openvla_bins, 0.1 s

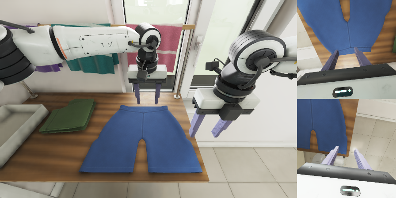R 182 110 369, 0 74 67, 100 0 0, 66. L -4 7 496, 0 67 74, -100 0 0, 66. Base. Head 0 42. Camera 468, 0 -74 -67

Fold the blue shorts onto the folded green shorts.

128 137 128 129 128 128 115 140 130 134 130 128 128 116 128 128 128 128 128
